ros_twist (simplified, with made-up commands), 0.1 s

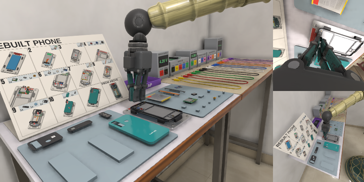R 794 -117 937, 0 13 -99, -100 3 1, 6. Camera 370 319 1140, 67 -69 -29, -73 -68 -7

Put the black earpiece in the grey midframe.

twist: {linear: {x: 0.015, y: 0.014, z: -0.028}, angular: {x: 0.00, y: 0.00, z: 0.00}}
gripper: {position: 0.007}
